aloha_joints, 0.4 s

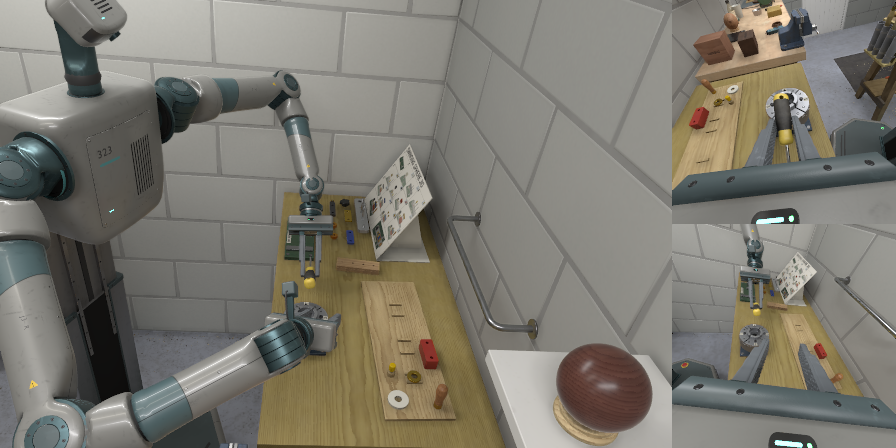R joints 48 34 -48 99 -81 64 -56, 599 -14 301, -2 86 -51, 99 10 13, 55. L joints 63 79 -109 117 -39 14 -95, 450 290 151, 33 -72 -61, -93 -37 -6, 30. Torso joints 916. Camera 843 -751 1043, -25 80 -54, 93 35 8
[1.105, 1.375, -1.898, 2.036, -0.677, 0.237, -1.661, 0.23, 0.840, 0.591, -0.843, 1.728, -1.413, 1.124, -0.983, 0.43, 0.916]

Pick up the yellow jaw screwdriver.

[1.093, 1.173, -1.722, 1.915, -0.557, 0.314, -1.770, 0.16, 0.827, 0.438, -0.860, 1.533, -1.372, 1.140, -1.255, 0.43, 0.916]
